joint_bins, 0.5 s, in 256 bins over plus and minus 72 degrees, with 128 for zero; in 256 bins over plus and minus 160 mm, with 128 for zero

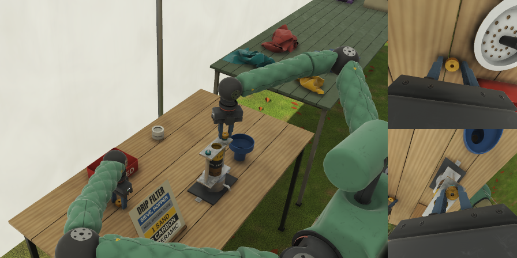R joints 120 44 -106 119 -70 84 -76, 643 -136 234, 1 0 -100, -55 -83 0, 27. L joints 102 46 -113 98 -84 75 -32, 815 269 12, 0 1 -100, 99 16 0, 44. Torso joints 455. Base. Camera -121 862 1169, 55 -59 -59, -71 -70 4

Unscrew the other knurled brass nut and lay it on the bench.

128 128 128 128 128 128 128 88 131 129 130 128 130 132 127 121 128 128 128 128
